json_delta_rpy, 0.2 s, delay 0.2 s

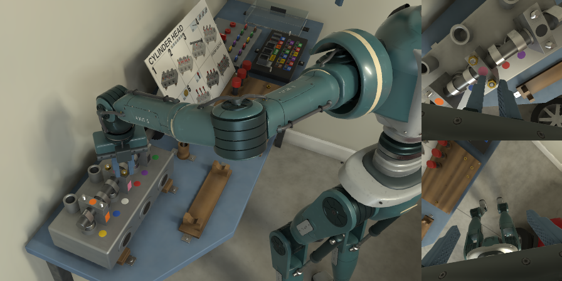R 342 -86 416, 0 0 -100, 0 -100 0, 110. L 219 651 168, 0 0 -100, -16 -99 0, 21. Base. Camera -415 815 942, 59 -37 -72, -47 -88 7

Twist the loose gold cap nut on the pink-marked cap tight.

{"left": {"rotation": {"roll": 0.0, "pitch": 0.0, "yaw": 0.3}, "grip": 0.00}}
